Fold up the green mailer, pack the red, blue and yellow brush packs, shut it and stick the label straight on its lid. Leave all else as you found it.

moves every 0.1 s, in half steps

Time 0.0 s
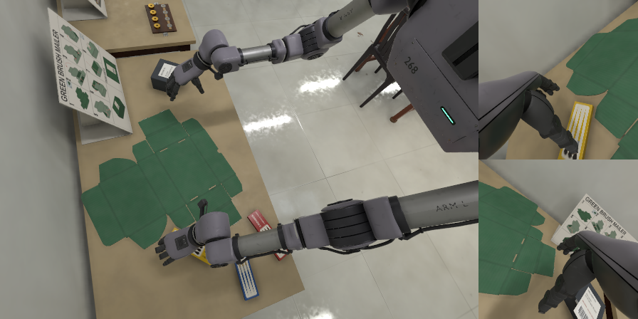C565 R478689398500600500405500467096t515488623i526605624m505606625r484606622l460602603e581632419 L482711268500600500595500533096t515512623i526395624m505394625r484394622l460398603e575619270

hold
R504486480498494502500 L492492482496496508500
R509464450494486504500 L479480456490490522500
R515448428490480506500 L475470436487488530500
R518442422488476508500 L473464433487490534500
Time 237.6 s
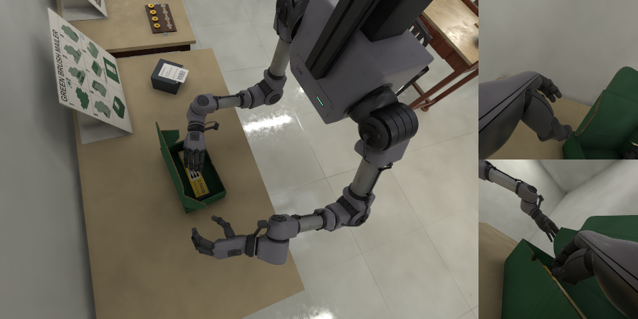C565 R494715334502565424502424435000t515543624i521553625m505551625r489551621l471552609e563696418 L503692277437545563576521561058t515490624i524417625m505416626r486416622l464416609e626688293

hold
hold
R498498498
hold
R498498498
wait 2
R500502500
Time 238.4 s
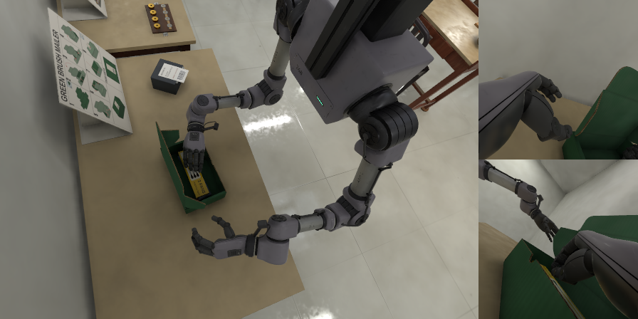C565 R494715333502565424502424435000t515543624i521553625m505551625r489551621l471552609e562696418 L503692277437545563576521561058t515490624i524417625m505416626r486416622l464416609e626688293

R498516498
R496532496
R496532498
R498524500
R500520500
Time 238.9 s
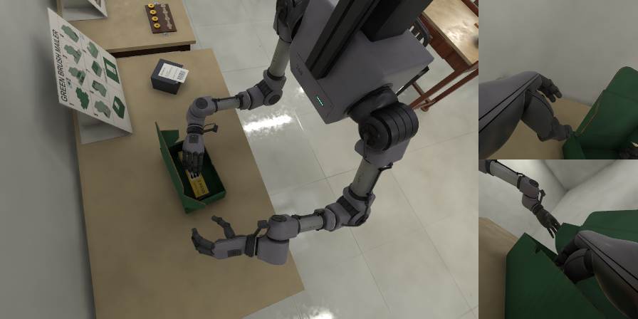C565 R493719333501568426502426432000t515544624i521554625m505551625r489551621l471552609e562696417 L503692277437545563576521561058t515490624i524417625m505416626r486416622l464416609e627687294

R502518500t500506498i500496499m500497499
Rt502518492i499488496m500493497
Rt504529484i498481492m500490495
Rt504527484i499482491
R504514500t503518490i499487494m500493497
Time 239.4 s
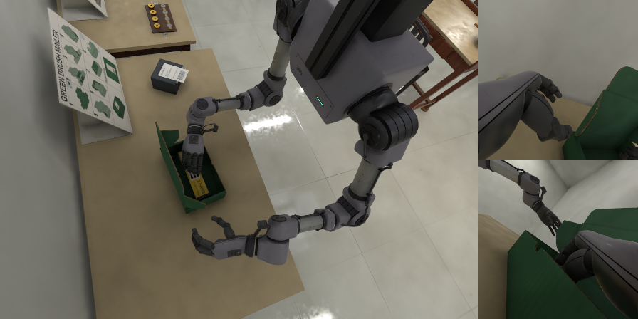C565 R492720333500570428502428430000t514548622i521554626m505551625r489551621l471552609e562696416 L502692277437545563576521561058t515490624i524417625m505416626r486416622l464416609e627688294

Rt502509495i499492497m500496498 L496500502
R504516500t500500499i500497499m500498499 L476504510498500500500
R504520500t500496500i500499500m500499500 L452510521
R504522500i500499500m500499500 L449514537496504504500
R504524500488494496500t500507496i499493497m500496498 L463518547494510506500
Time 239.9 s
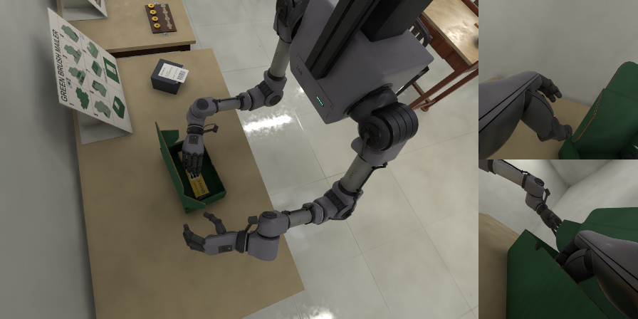C565 R492720333499570429501429430000t515547621i521556626m505551626r489551621l471552609e563696416 L495694281437545563577523560058t515490624i524417625m505416626r486416622l464416609e616692301

Rt502518490i499485493m500493496 L491518556490520508500
Rt503523488i499482492m500490495r500496500l501496500 L507516562488526510500t500497500i500502500m500502499r500501500l500501500
R508522500t503518492i499486494m500491496 L501508562496526498500t500497500i500501500m500501499r500503500l501504500
Rt502513495i499489496m500492497 L485498556504518484500t500489500i500506500m500503500l501503500
R506524500t502507498i499491497m500493498 L475484548508510480500t501480497i499510499m500506499r500502500
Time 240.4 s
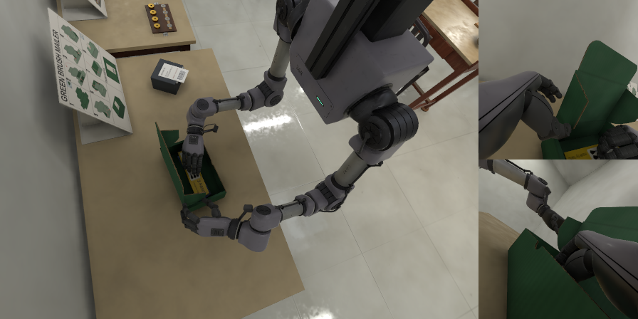C565 R492721333499571429501429429000t515550620i521555626m505552626r489547621l472549609e563696416 L493697296450548572587525543052t515485624i524419625m505418625r486419622l465419609e610695309

Rt501502500i499493498m500495498 L477476544508504484500t502479497i499511499m500506499r500505500l501505500
Rt501499501i500495498m500495498 L483476538t504471493i499518498m500507499
L487482530504502496500t507469491i498524497m500506499
R518532496i499493498 L490486524
R518532496 L490484520t508472491r500501500
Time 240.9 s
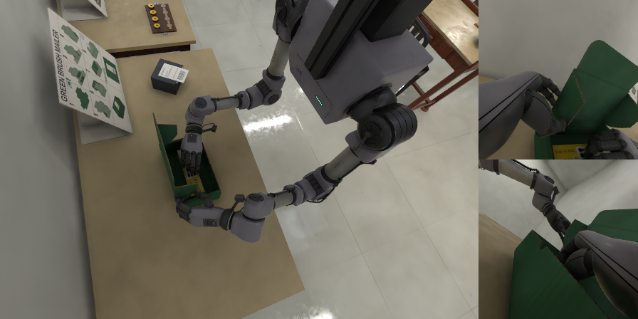C565 R491719333498567426502426433000t515551620i521558626m505555626r489548622l472548609e561696418 L488692302454550573588516545041t509476623i524412625m505428623r487423622l466424609e601696317

R518532496 L492484520
R518532498 L492484520
R518532496 L492482518
L492482518
R518534498 L494480514
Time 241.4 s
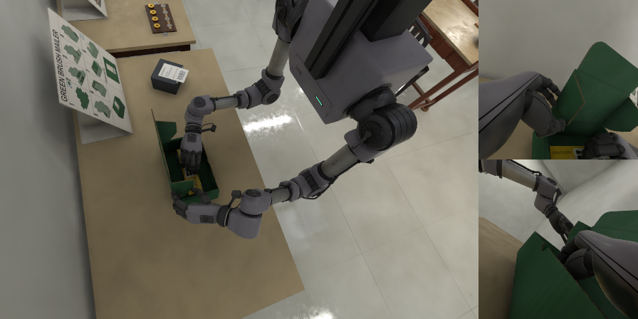C565 R491718333500565424503424435000t515551620i521558627m505555626r489548622l472548609e560697419 L486690304454550573588515545040t508475623i524412625m505429623r487424622l466424609e597696319

R518534498 L494480512
R518534498 L494480512
R518534496 L494478512
R518532498 L494472508
L492468504
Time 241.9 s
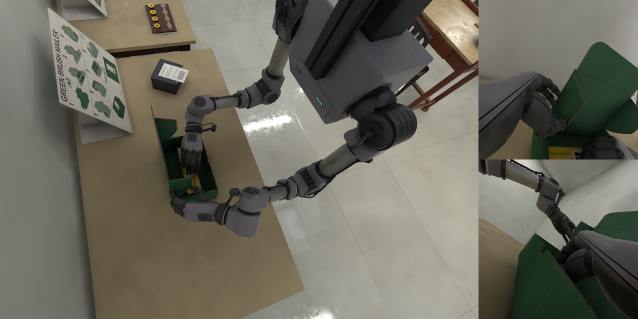C565 R491717333499564423503423436000t515551621i521557627m505555627r489550622l472548609e561697419 L485687304455550574588514544040t509476623i524413625m505429623r487424622l466424609e594696320

L494472504
R514536496r500499499 L496478504
R514534496
hold
R514532496t501499501r500499500
